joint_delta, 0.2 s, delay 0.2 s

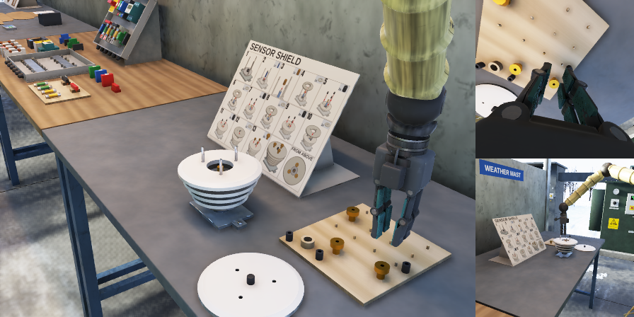R joints 136 62 0 92 -63 -47 13, 602 -697 88, -6 1 -100, -19 -98 0, 24. Torso joints 775. Camera -137 -812 555, 78 44 -43, 49 -87 0

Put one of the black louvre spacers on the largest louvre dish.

R475525508471489534481500
